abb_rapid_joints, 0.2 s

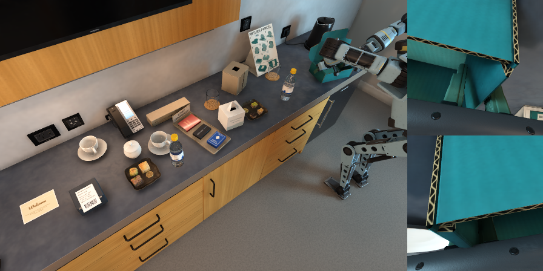R joints 116 20 -120 104 47 -69 112, 534 -96 22, 51 -10 -86, 18 98 0, 9. L joints 123 28 -126 105 46 -48 92, 565 119 43, 52 -13 -85, 18 98 -3, 23. Torso joints 398. Base. Camera -323 1529 1082, 56 -32 -76, -49 -87 0
T_ROB_R: MoveAbsJ [115.6,19.7,-120.0,103.8,47.1,-69.4,112.0], vmax, fine, tool0;
T_ROB_R: g_MoveTo 8.9;
T_ROB_L: MoveAbsJ [122.7,28.1,-125.9,105.1,45.8,-48.1,91.8], vmax, fine, tool0;
T_ROB_L: g_MoveTo 23.2;
Set_torso [398.0];
Set_base [0.0,0.0,0.0];

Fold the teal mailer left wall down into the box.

T_ROB_R: MoveAbsJ [115.3,19.3,-120.6,104.1,44.3,-70.1,113.6], vmax, fine, tool0;
T_ROB_R: g_MoveTo 4.3;
T_ROB_L: MoveAbsJ [123.0,28.5,-125.2,105.1,46.1,-49.3,90.4], vmax, fine, tool0;
T_ROB_L: g_MoveTo 13.2;
Set_torso [396.3];
Set_base [0.1,0.1,0.0];
